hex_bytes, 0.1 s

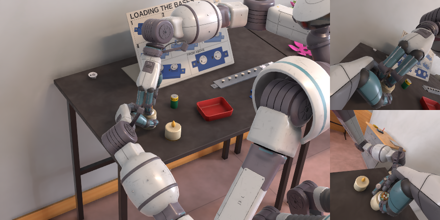R -9 1129 1485, 0 100 1, -34 0 -94, 33, tips 22 34 152, 30 85 154, 6 88 154. L -15 1178 1480, 67 49 56, 64 -1 -76, 47, tips 22 -25 153, 30 -92 155, 6 -93 155. Camera 1214, 2 61 79, 100 -4 0

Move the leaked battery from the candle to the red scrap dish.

800800800800800800BFD8018327FD7FD7D37FB8007D3801800800800800800800BB6800800800800800800800800800
